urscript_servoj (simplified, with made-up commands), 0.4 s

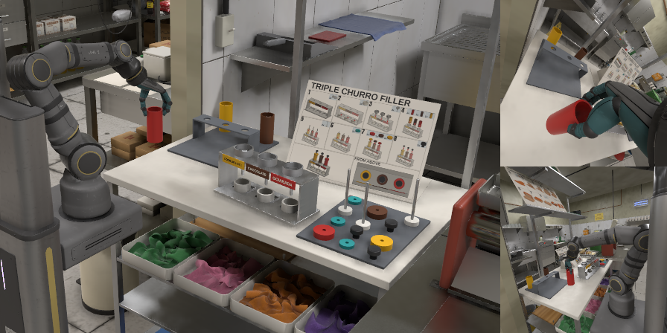R joints 23 -31 32 127 -9 52 46, 371 38 197, 0 1 -100, 84 -54 -1, 40, tips 12 13 104, 18 65 105, 4 66 105. Torso joints 503. Base. Camera -1021 -1308 890, 74 53 -41, 59 -81 3
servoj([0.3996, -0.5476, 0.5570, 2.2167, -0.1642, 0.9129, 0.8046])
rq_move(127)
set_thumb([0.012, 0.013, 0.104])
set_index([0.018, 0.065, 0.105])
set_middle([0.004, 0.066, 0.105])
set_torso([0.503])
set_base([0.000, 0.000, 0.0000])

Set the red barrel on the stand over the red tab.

servoj([0.4139, -0.4662, 0.1727, 2.1165, -0.1613, 0.8824, 0.4053])
rq_move(173)
set_thumb([0.013, 0.033, 0.100])
set_index([0.017, 0.054, 0.103])
set_middle([0.004, 0.059, 0.103])
